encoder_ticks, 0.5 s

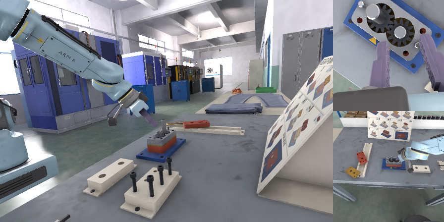R joints -63 -50 -108 121 -108 37 52, 301 -474 106, 42 -43 -80, -71 -71 1, 34. Torso joints 500. Camera -171 -785 237, 87 46 -18, 45 -89 -8
1332,1479,823,3421,819,2473,2642,34,500

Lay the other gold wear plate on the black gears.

1141,1508,819,3282,1060,2640,2403,68,500
